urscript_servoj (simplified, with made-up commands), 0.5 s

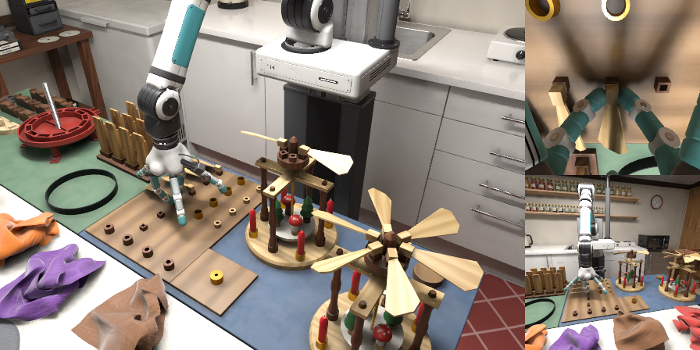R joints 6 43 104 0 32 48, 602 -50 876, 0 0 -100, 59 -81 0, 152, tips 0 -118 127, 112 -36 129, 8 9 148, -72 99 125, -11 -5 148. Torso joints 753. Base. Camera 1142 616 1509, -66 -49 -57, -58 81 -2
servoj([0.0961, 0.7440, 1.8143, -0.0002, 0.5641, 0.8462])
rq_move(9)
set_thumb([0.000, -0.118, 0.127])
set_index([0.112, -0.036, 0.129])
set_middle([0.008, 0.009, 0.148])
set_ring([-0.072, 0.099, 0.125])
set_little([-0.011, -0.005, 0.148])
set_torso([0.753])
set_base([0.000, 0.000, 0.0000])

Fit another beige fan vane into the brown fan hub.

servoj([0.0955, 0.7238, 1.8204, 0.0005, 0.5787, 0.8462])
rq_move(33)
set_index([0.112, -0.036, 0.130])
set_middle([-0.003, 0.000, 0.141])
set_ring([-0.073, 0.099, 0.125])
set_little([0.003, 0.003, 0.139])
